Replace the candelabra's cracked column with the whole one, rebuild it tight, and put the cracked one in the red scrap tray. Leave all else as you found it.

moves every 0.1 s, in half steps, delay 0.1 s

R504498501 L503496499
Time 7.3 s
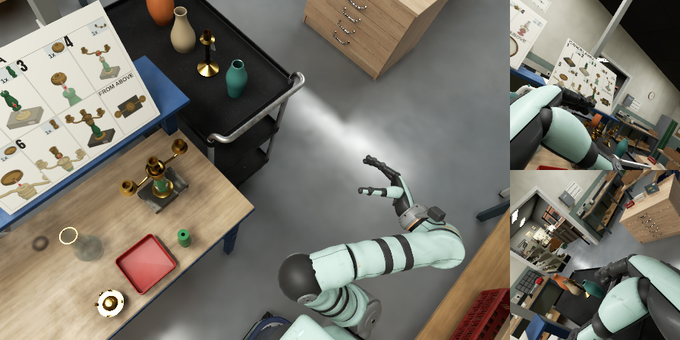C565 R580671324408505539539528588081t513490603i518589604m503589605e543676269 L458694220566506575571527435081t513510603i518411604m503411605e452760132

R506494499 L506494499
R507486497e502488487 L506484499e505482492
R507476497502500501500e504474476 L507474497e511466483
R509466494e503466473 L508464495501500503500e515458484
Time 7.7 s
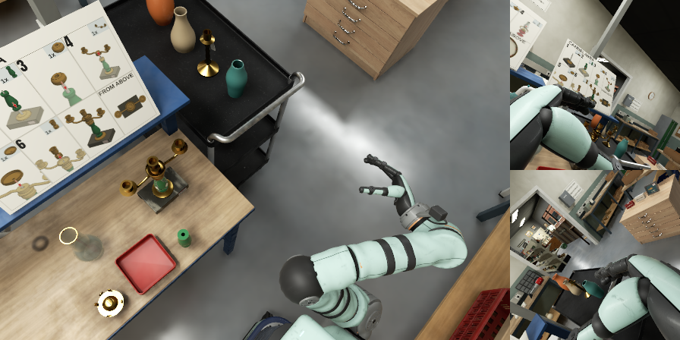C565 R581668324408504539539527588081t513490603i518589604m503589605e544672266 L458691220566506574571527435081t513510603i518411604m503411605e453756130

R508460495e502462475 L508458495e514452485
R508452498499500502500e505456474 L506450499e513444487
R515440491502500504500e514450471 L503446502500500500500e510438488
R523438484504500505500e518448476 L503452502e511446490
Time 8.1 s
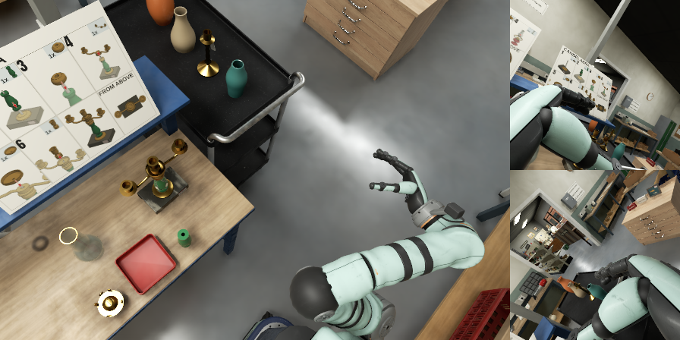C565 R582659322408503539538527588081t513490603i518589604m503589605e546664262 L459683219566506574570528435081t513510603i518411604m503411605e455747128

R529436478504500505500e521446478 L503454499e512450493
R530438479504500505500e521446478 L503456499e512452493
R528444480504500505500e519450482 L503460499e510456495
R526444481504500505500e518450483 L502460501e509456497
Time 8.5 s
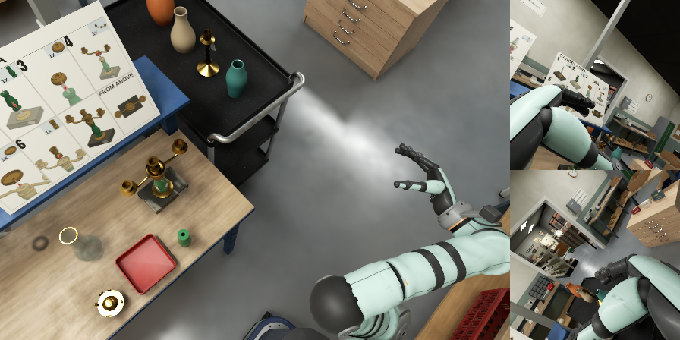C565 R588644317408498539537525589081t513490603i518589604m503589605e553649255 L459672219567506574570528435081t513510603i518411604m503411605e458733126

R528440480504500505500e519448482 L502456501e509454497
R526444481504500505500e519448482 L503458502e509454497
R526444481504500505500e519450482 L504458501e509454497
R526446481504500505500e518452483 L503458499e508456495
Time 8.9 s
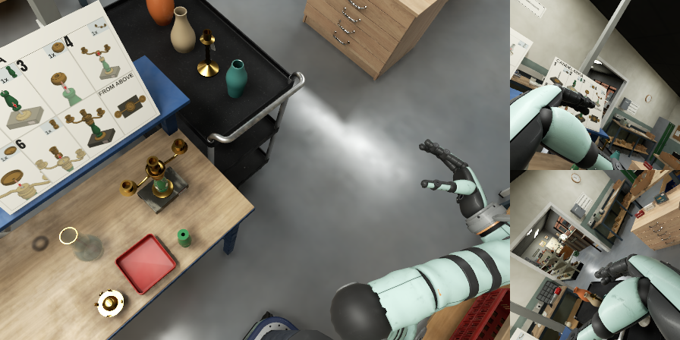C565 R594631313408493539536524590081t513490603i518589604m503589605e557637251 L459663219567506574570528435081t513510603i518411604m503411605e460723125

R524450482504500505500e515454484 L502460501e507458497
R523448484e515454484 L501458503e506456499
R521450485502500504500e515454484 L502458501e506458499
R521454485504500505500e514456485 L504462501e507462497
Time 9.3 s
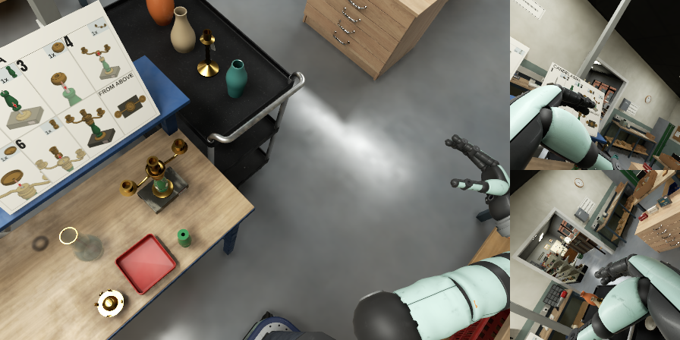C565 R598620309408490539536523590081t513490603i518589604m503589605e562627247 L459654220567506574570528435081t513510603i518411604m503411605e461713124

R521452485e514456485 L504460501e507458497
R520454487503500502500e513456487 L502462501e506460499
R520454487502500504500e512456489 L502460501e506460499
R519454489502500504500e512456489 L503460502e506460499
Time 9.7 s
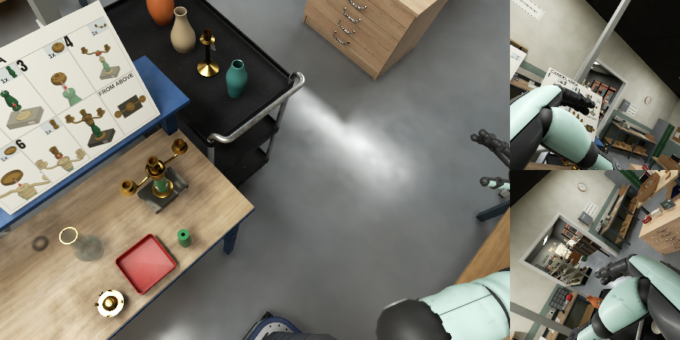C565 R602610306409486539535522591081t513490603i518589604m503589605e565617244 L458646220567506574570528435081t513510603i518411604m503411605e463704124

R519452489e512456489 L503460502e506458499
R518454488502500504500e512456489 L502460501e506460499
R518452488e510456488 L502458501e506458499
R517452489503500502500e512456489 L502458501498500499500e504456498
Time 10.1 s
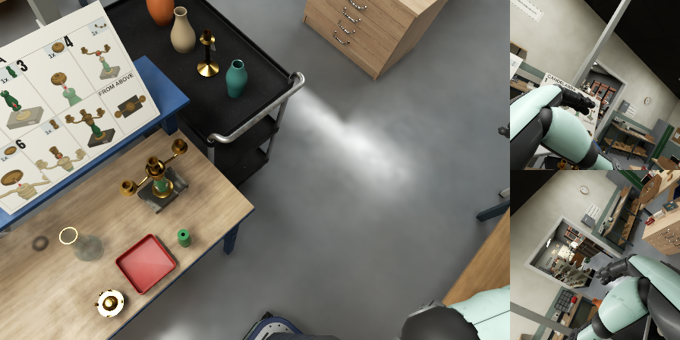C565 R605601303409484538535521591081t513490603i518589604m503589605e567609242 L458639220567506574570528435081t513510603i518411604m503411605e464697124

R515458491e510458492 L503464502e506460499
R512466493e506460494 L503472502e507468497
R509478497499500502500e504468498 L501480503e507476497
R507490500e501484498
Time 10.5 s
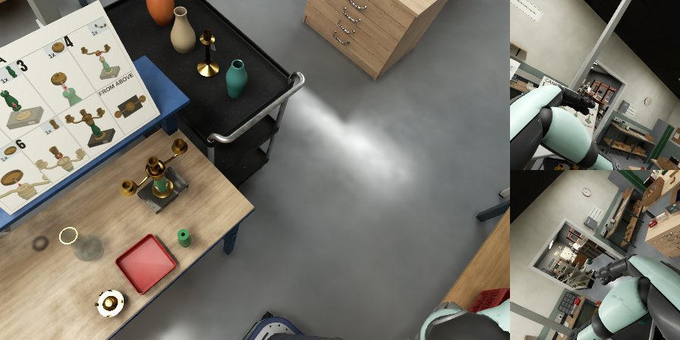C565 R607592301409483538535520592081t513490603i518589604m503589605e569600240 L458632220567506574570527434081t513510603i518411604m503411605e465689124

hold
hold
hold
hold
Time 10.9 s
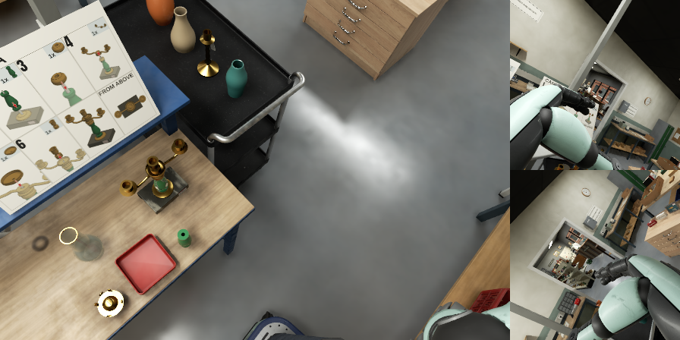C565 R607592302409483538535521591081t513490603i518589604m503589605e570598240 L458632220567506574571527434081t513510603i518411604m503411605e465688124

R506496499502500501500
B505501501
B516503503
B530506505
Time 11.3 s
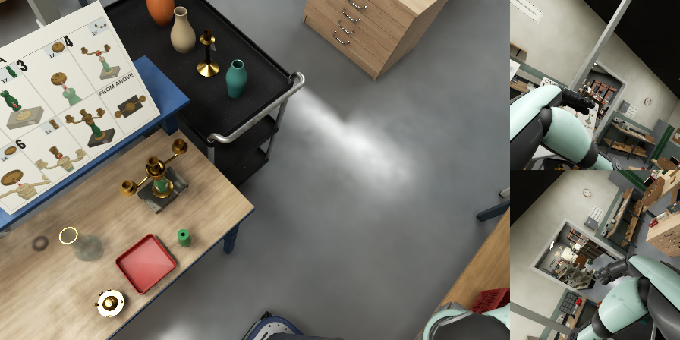C565 R606592302409481538534520592081t513490603i518589604m503589605e567598242 L457631220566506575571528435081t513510603i518411604m503411605e463687125

B542509507
B551511509
R481498511 B556513510
B557513510
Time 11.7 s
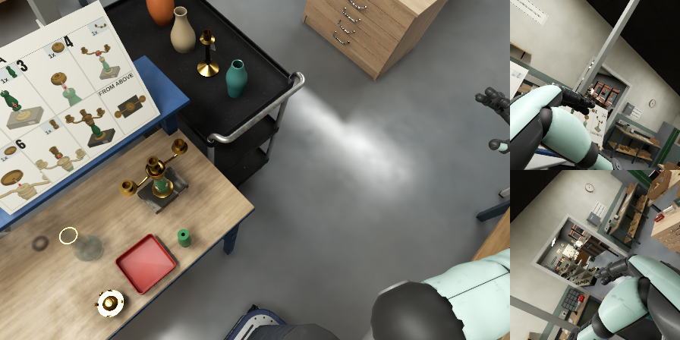C565 R581592315408482536532521593081t513490603i518589604m503589605e546598252 L435632229564506576573527437081t513510603i518411604m503411605e445688132

B553511509
B546510508
B536508506
B523505504
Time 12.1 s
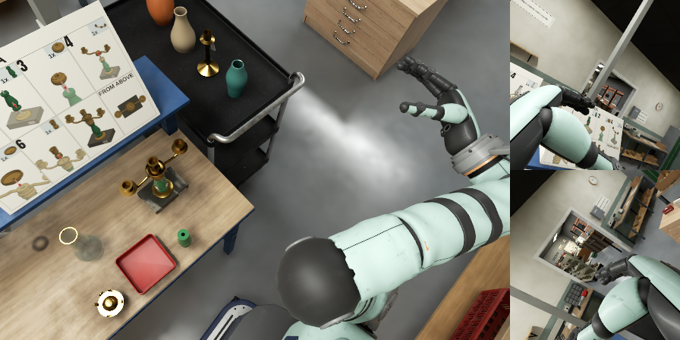C565 R559592324407483533530520593081t513490603i518589604m503589605e528597260 L415633235562506578574527438081t513510603i518411604m503411605e429687138

L514492497
hold
hold
hold
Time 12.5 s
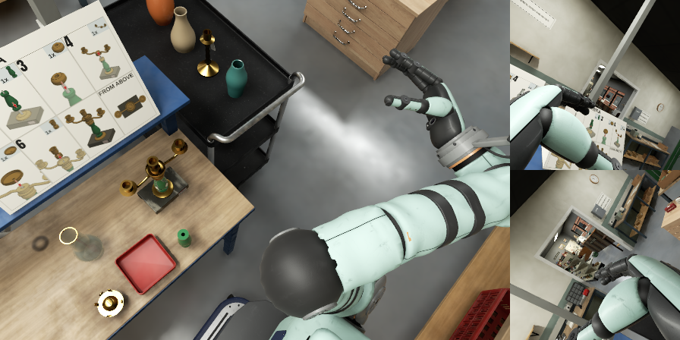C565 R559592324407482533529520593081t513490603i518589604m503589605e525597261 L415632235562506578574527439081t513510603i518411604m503411605e427687138

hold
hold
hold
hold
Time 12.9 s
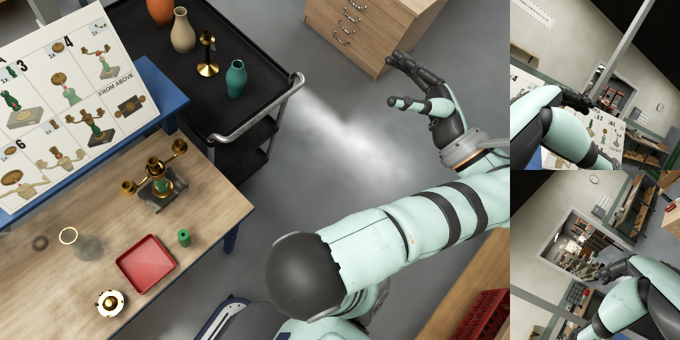C565 R558592325407482533529520593081t513490603i518589604m503589605e525598261 L414632235562506578574527439081t513510603i518411604m503411605e427687139

hold
hold
R507498500
hold
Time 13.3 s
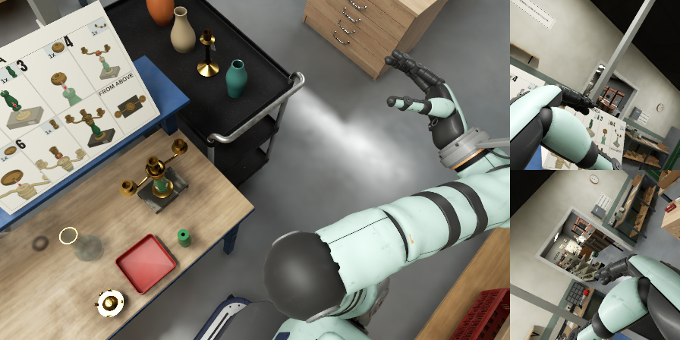C565 R558592324407482533529520593081t513490603i518589604m503589605e525598261 L414632235562506578574527439081t513510603i518411604m503411605e427687139

Ri501500500m501500500
Ri502500500
Rm502500500
L504496501
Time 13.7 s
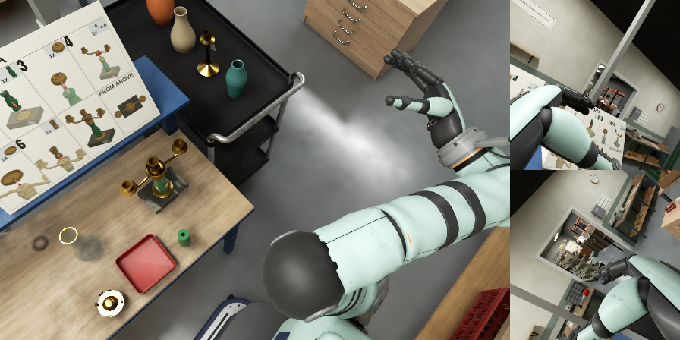C565 R558592325407482533529520593081t513490603i519589604m504589605e524598261 L414632235562506578574527439081t513510603i518411604m503411605e427687139

hold
hold
hold
hold
R507498504500502500500
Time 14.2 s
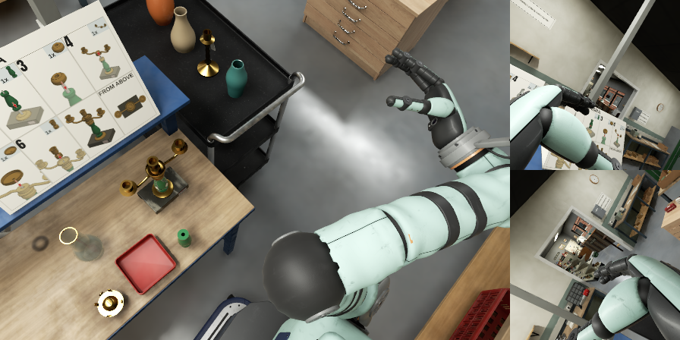C565 R558592325407482533529520593081t513490603i520589604m505589605e524598261 L414632235562506578574527439081t513510603i518411604m503411605e427687139

R511496512503508499500
R522492521506516499500
R530488531508524498500e478514552
R535484537512532493500e471524574
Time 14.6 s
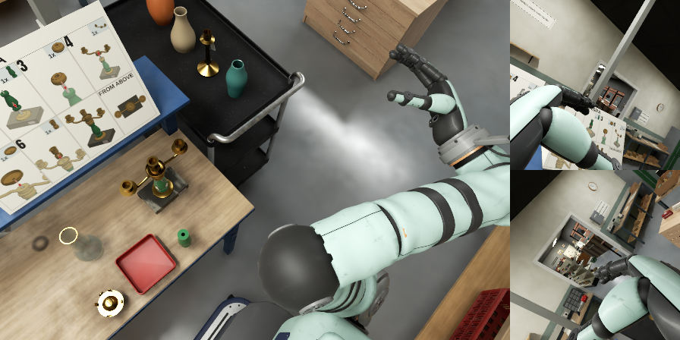C565 R561591328410482540538517591081t513490603i520589604m506589605e522600268 L414632235562506578574527439081t513510603i518411604m503411605e427687139

R540478541517540489500e468534586
R544472538520546484500e468544596
R545464534526552479500e471558607
R536454526531554470500e476574618
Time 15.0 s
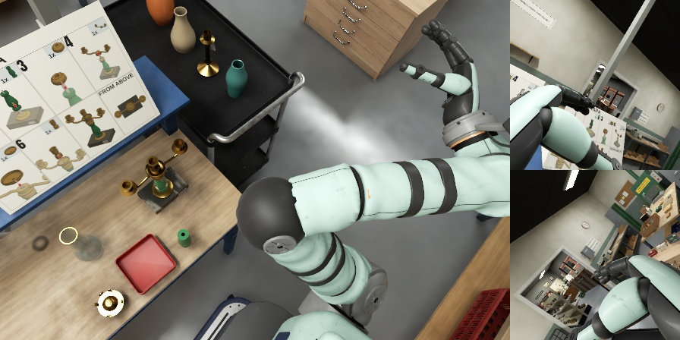C565 R569586337425484564565501576081t513490603i520589604m506589605e515609289 L414632235562506578574527439081t513510603i518411604m503411605e427687139

R521444516536554459500e484588623
R495436508538552449500e496604624
R462434504542548439500e510618621
R421442504543540427500e526630615
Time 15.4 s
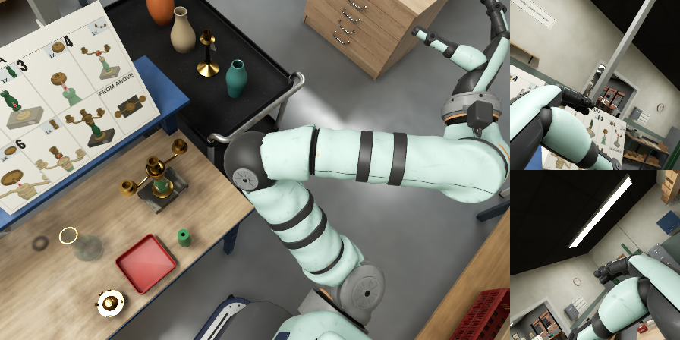C565 R572575341448486584582465545081t513490603i520589604m506589605e514623309 L414632235562506578574527439081t513510603i518411604m503411605e427687139

R379456510542532417500e544638605
R342484519537522410500e562636591
R316520530531510405500e580630576
R301564542523500403500e594624561
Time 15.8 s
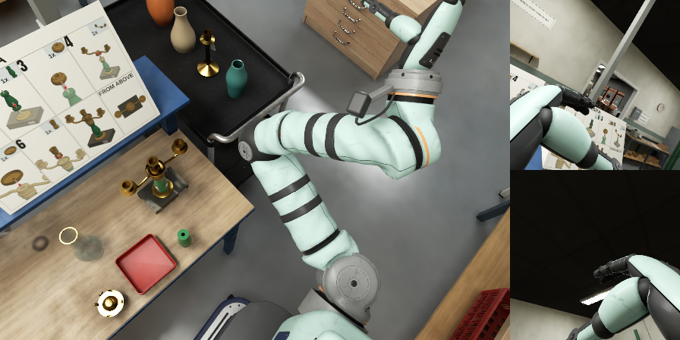C565 R547567343462487592550414508081t513490603i520589604m506589605e523652331 L414632235562506578574527439081t513510603i518411604m503411605e427687139

R299614552514492402500e602616545
R309656555505484405500e607600529
R311698534496470407500e612580518
R312740495487450410500e610558510
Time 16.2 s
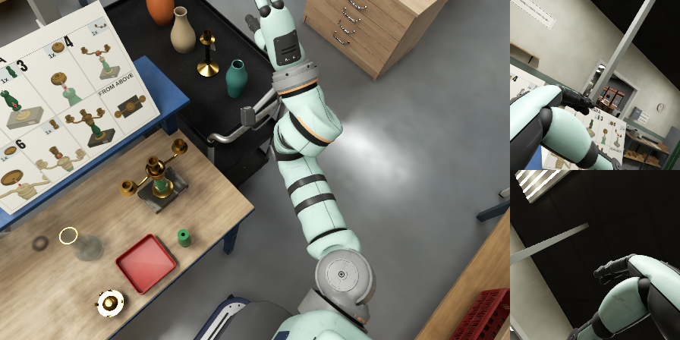C565 R497596355455510589472404497081t513490603i520589604m506589605e549680342 L414632235562506578574527439081t513510603i518411604m503411605e427687139

R344770465473442420500e603540503
R396778454459446431500e595526497
R448758452451458439500e583512494
R487722454452468449500e569504493
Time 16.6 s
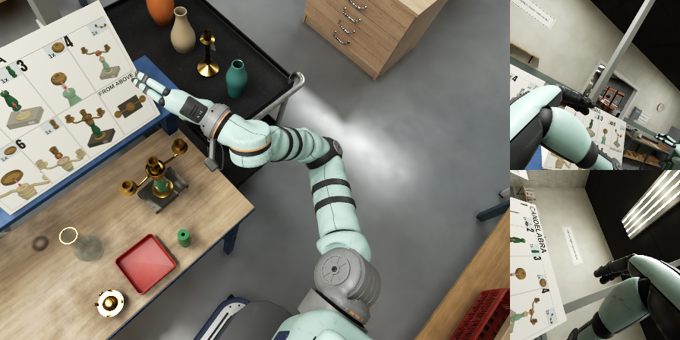C565 R469649348444550566430429494081t513490603i520589604m506589605e565687342 L414632235562506578574527439081t513510603i518411604m503411605e427687139

R511676457457478460500e552500493
R519626467465486470500e537498495
R514574478476492482500e521496497
R508530488e508496498
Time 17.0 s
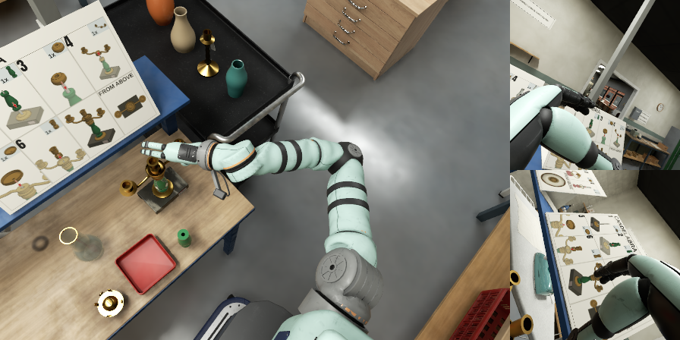C565 R470692338456583535411454500081t513490603i520589604m506589605e578688341 L414632235562506578574527439081t513510603i518411604m503411605e427687139

hold
hold
hold
hold
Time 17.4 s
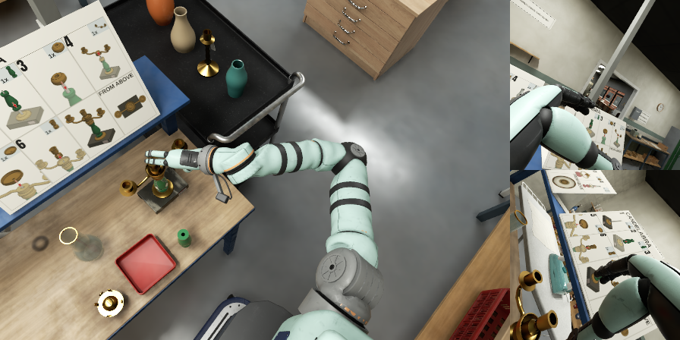C565 R470694337458585532411455500081t513490603i520589604m506589605e578688341 L414632235562506578574527439081t513510603i518411604m503411605e427687139

hold
R503496499
R504494498
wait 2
R492506509495496490500t500501500i500497501m500499500
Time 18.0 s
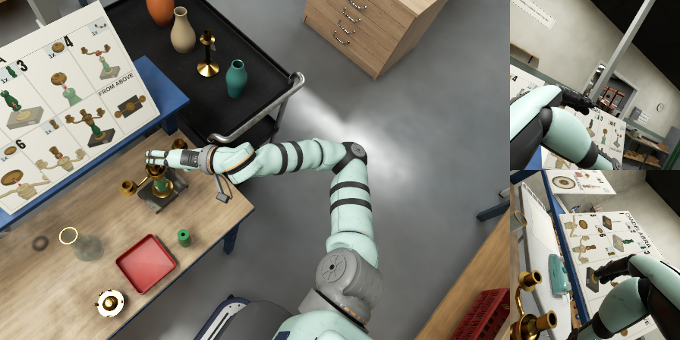C565 R470694337458585532411455500081t513490603i520589604m506589605e579687341 L414632235562506578574527439081t513510603i518411604m503411605e427687139

R479514517489494481500t500506501i500491501m500493500
R471520522485492476500t500511501i500486501m500488500
R468522524481490474500t500515501i500488500m500488500
R468522527481490474500t500512500i500496500m500488500
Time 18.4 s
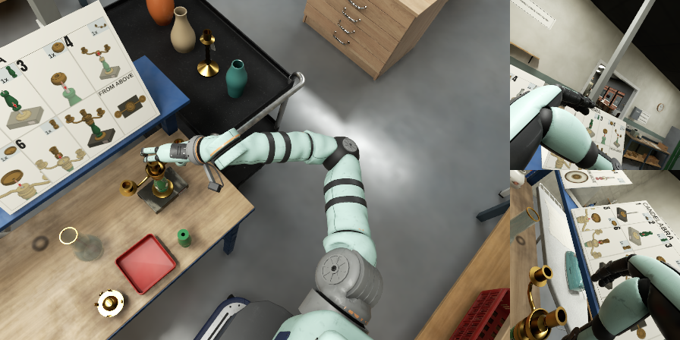C565 R465698341470593523405469499069t513497604i520578606m506581605e572684342 L414632235562506578574527439081t513510603i518411604m503411605e427687139

R469522525483490475500t500514500i500495500m500494500
R470522524483490475500t500501500i500498500m500499500
R469522523483490475500t500506500m500497500
R471520522485490476500t500497500i500499500m500498500
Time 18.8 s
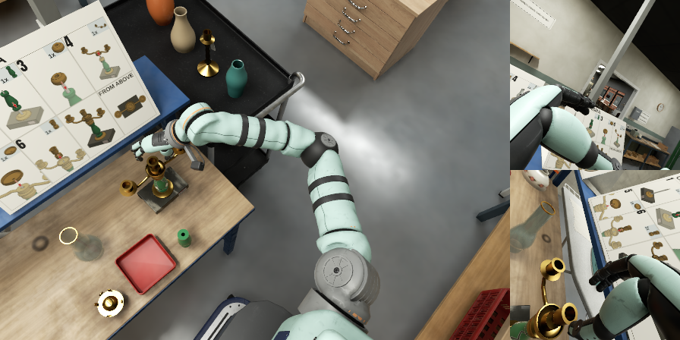C565 R458705347491599506401491493052t513508605i520572605m505574605e555682343 L414632235562506578574527439081t513510603i518411604m503411605e427687139

R476516518489492481500m500498500
R487508508495496490500t500497500
hold
hold
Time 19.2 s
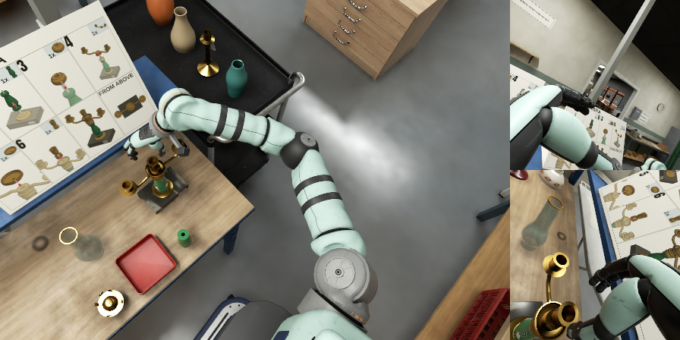C565 R454708349501600500401501489052t513507605i520572606m505572605e547681342 L414632235562506578574527439081t513510603i518411604m503411605e427687139

hold
R506504499500514500500t500502500i500498500m500497500
R504512498500526500500t500504500i500496500m500495500
R504516498499530502500i500496500m500495500
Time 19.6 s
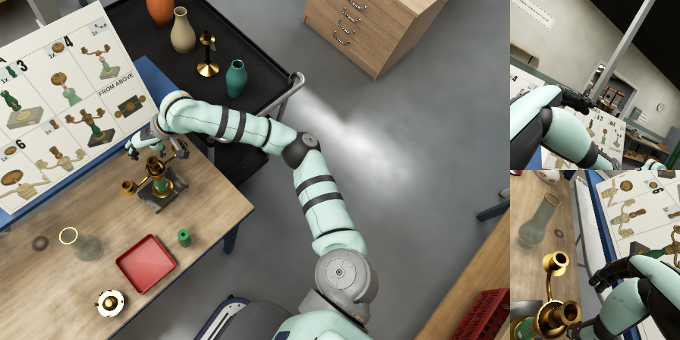C565 R455709349500600500400501496050t513508605i520571606m505570605e548681342 L414632235562506578574527439081t513510603i518411604m503411605e427687139

R506516499499532502500t500504500i500496500m500495500
R506516499500534500500t500504500i500495500m500496500
R506518499500534500500t500504500
R506522499500534500500t500505499m500497499
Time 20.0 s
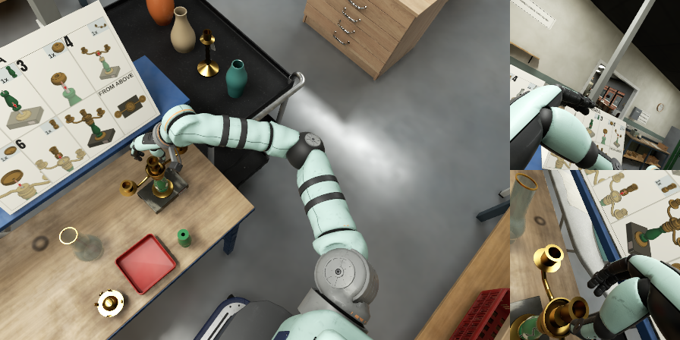C565 R455713349500600500402500521040t513512605i520566606m505564605e551681342 L414632235562506578574527439081t513510603i518411604m503411605e427687139

R504524498500534500500t501521495i499490498m500490497
R502526497500532500500t500504500i500497500m500498500
R503524499500526500500t500496501i501501500m500503501
R502514501500516500500t499491502i501505501
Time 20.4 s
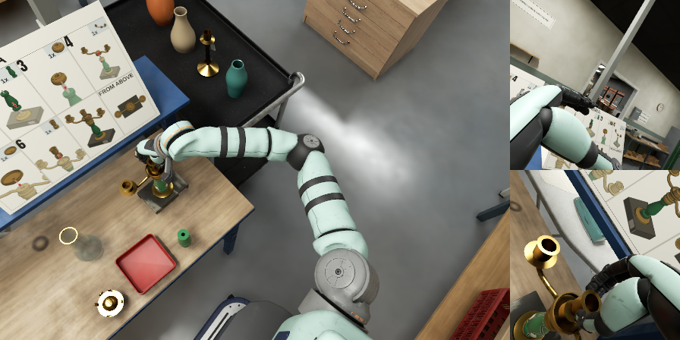C565 R456720349500600499411500546028t513520604i520560605m505561605e551683342 L414632235562506578574527439081t513510603i518411604m503411605e427687139

Rt499494500
Rt500498500m500501500
hold
Rt500504500i500496500m500497500
R504498501t500506500i500494500m500495500
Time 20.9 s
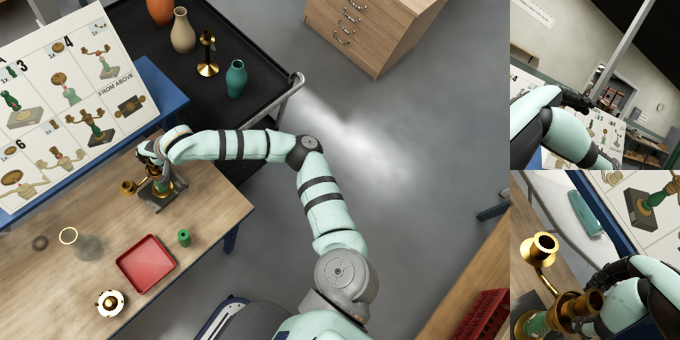C565 R456720349500600500413500549035t513515605i520563606m505563605e550684342 L414632235562506578574527439081t513510603i518411604m503411605e427687139

Ri500494500m500495500
R503498502t500505500i500494500m500495500
Rt500504500i500494500m500495500
Rt500504500i500494500m500495500
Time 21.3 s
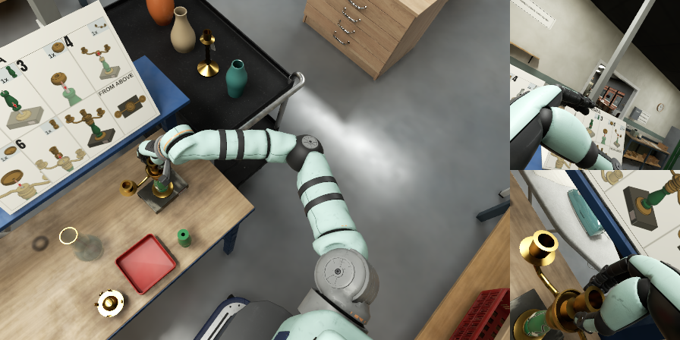C565 R456721349500600499413500549023t513521605i520556606m505557605e551684342 L414632235562506578574527439081t513510603i518411604m503411605e427687139

Rt500502500i500499500m500495500
Rt500503499i499496499m500499499
Rt501510498i499493498m500496498
Rt501516495i498490497m500494497
R504498498500496500500
R504496498502482501500i498490497m499493498
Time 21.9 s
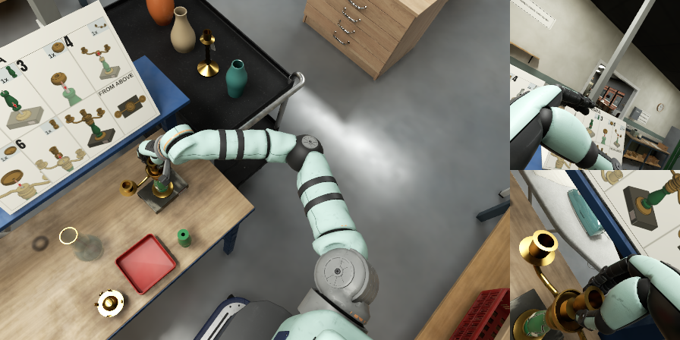C565 R456721349500600500412500548019t513523604i520554606m506555605e551684342 L414632235562506578574527439081t513510603i518411604m503411605e427687139

R503496499502464501500i499489497
R503496499500440500500t501516495i499488496m499492497
R503496499500420500500t501512497i499490497m500495498
R503496499500412500500t501513497m500494498
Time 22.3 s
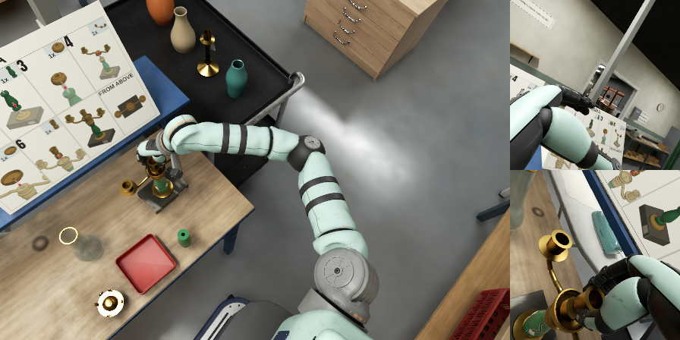C565 R456721349500600500400500506018t513523604i521554606m505554605e552685342 L414632236562506578574527439081t513510603i518411604m503411605e427687139

R504496498500412500500t501514496i498489497
R504496498500410500500t501517495m500493497
R504496498500410500500i498488497m500492497
R504498498502410501500t502517495i498488496
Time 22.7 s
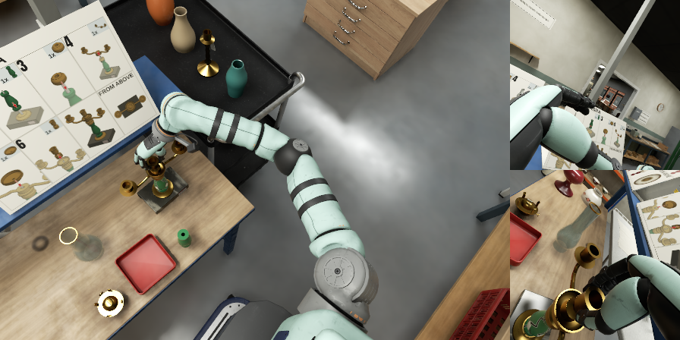C565 R456721349500600500418500443018t512524604i521554606m505554605e540686339 L414632235562506578574527439081t513510603i518411604m503411605e427687139

R504498498502412501500
R504496498501422498500
R504496498501436498500
R506496499503462499500
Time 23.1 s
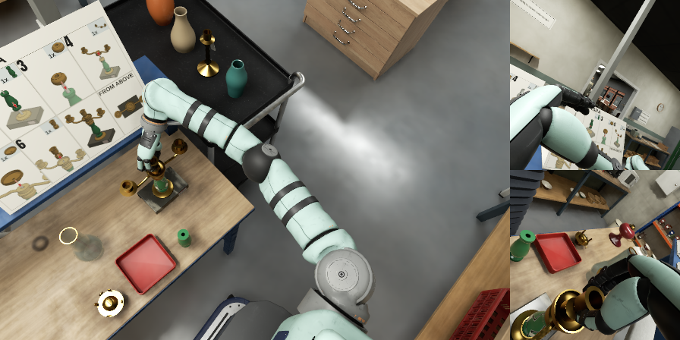C565 R455721349500600499459499409018t512523604i521554606m505554605e525681333 L414632235562506578574527439081t513510603i518411604m503411605e427687139

hold
Rt502515496i498490497m500495498
Rt502512496i498491497m500496498
R506498499t501509498i499493498m500497499
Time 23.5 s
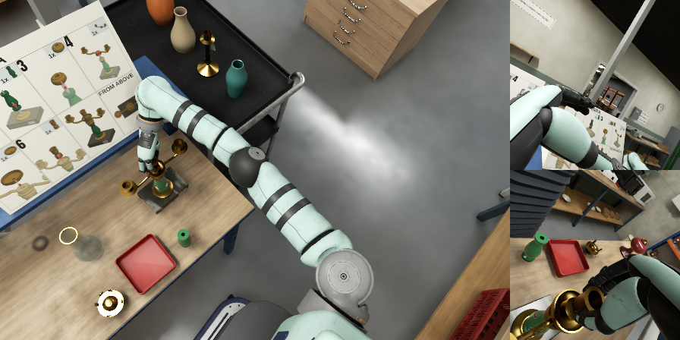C565 R455721349500600500470500405018t512523604i520554606m505554605e517677329 L414632235562506578574527439081t513510603i518411604m503411605e427687139

R506498499500504500500t500503499i500498499m500499499
R506496499500510500500t500499500i501500500m500501500
R504496501500526500500t500499500i500501500
R504496501500548500500t500499500i500502500m500502500
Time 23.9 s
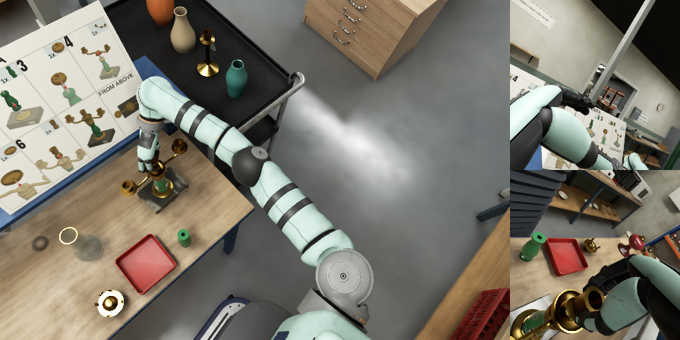C565 R455720349500600500464500407021t512521604i521555606m505555605e519678330 L414632235562506578574527439081t513510603i518411604m503411605e427687139

R506498499500574500500t500498500i499503500m500502500
R506498499499594502500t500495500i499507500m500506500
R504496501499602502500t501496500
R503496499499602502500
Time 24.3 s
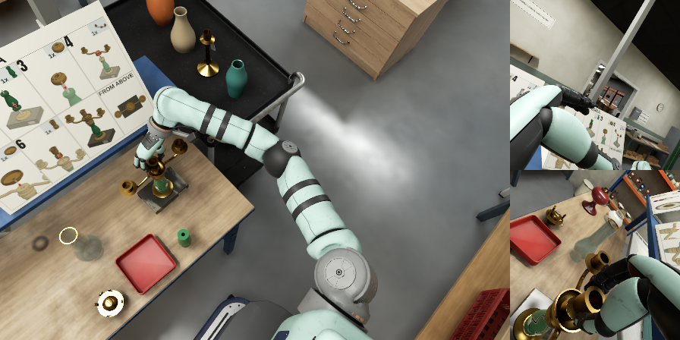C565 R456721350502600501413502451030t512517605i520561606m505560605e542686340 L414632236562506578574527439081t513510603i518411604m503411605e427687139

R501496498499602502500i500501499
R502498497501602503500
R502498497501602503500e516488505
R501496498499602502500
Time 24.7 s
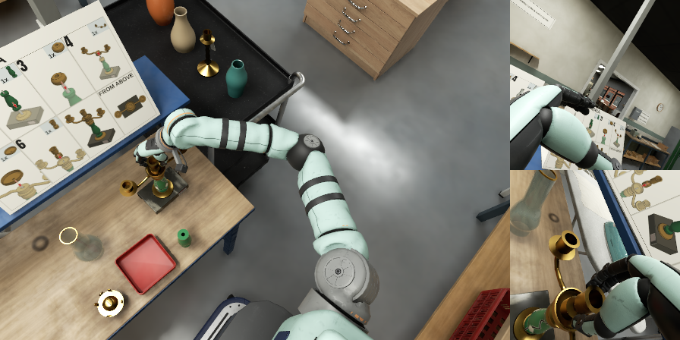C565 R456721349502600501401501517032t513517604i520562605m505561605e551683342 L414632235562506578574527439081t513510603i518411604m503411605e427687139

R501496498499602502500
R501496498502602501500
R501498498502604501500
R501496498501604498500
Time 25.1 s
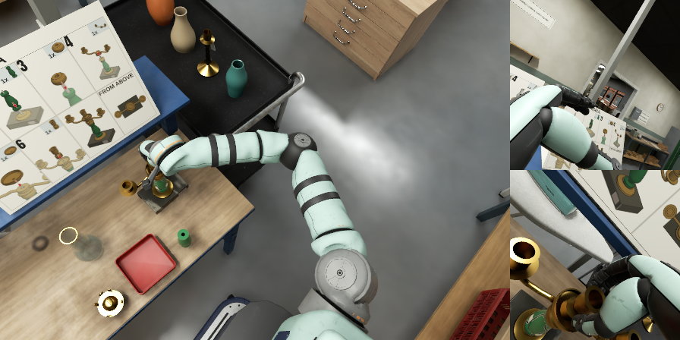C565 R456721349500600499442501581033t513517604i520562605m505562605e546681341 L414632235562506578574527439081t513510603i518411604m503411605e427687139

R501496498501602498500
R501496498501598498500
R503496499501580498500
R504496498501558498500
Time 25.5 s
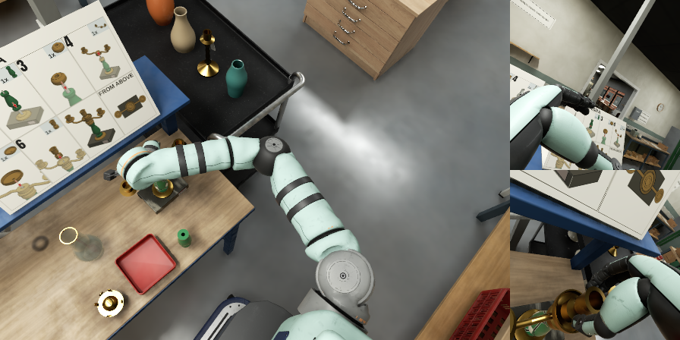C565 R455721349499600500512500599033t513517604i520562605m505562605e530677336 L414632235562506578574527439081t513510603i518411604m503411605e427687139

R504496498499548497500e453462477
R502498494499546497500e452424471
R503500495498548499500e437388454
R504496501498556499500e429392430 Le499500502
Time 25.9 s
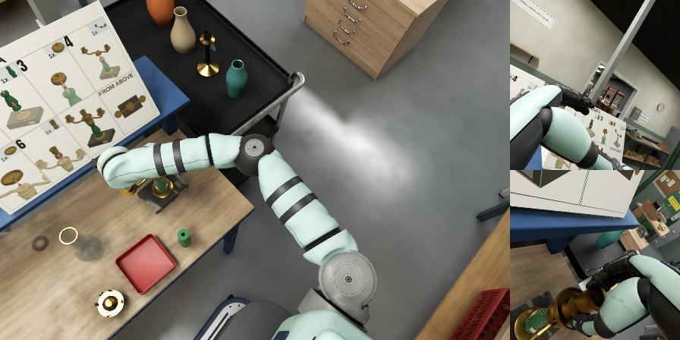C565 R456722348501600500548500588033t513517604i520562605m505562605e519667331 L414632235562506578574527439081t513510603i518411604m503411605e427687139

R503486507502548501500e440434435
R501486506502522501500e471478467
R505496503500504500500
R508500503
